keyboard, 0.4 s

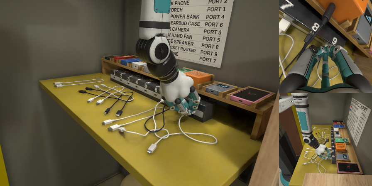R 176 251 587, 55 76 34, 40 11 -91, 10, tips 0 -12 148, 11 -3 147, 7 10 148, -9 11 148, -13 -2 148. Base. Camera 300, 2 34 94, 100 -5 0

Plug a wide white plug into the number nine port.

> a2 s2 x10 ring 2 -2 -2 little 2 -1 -2
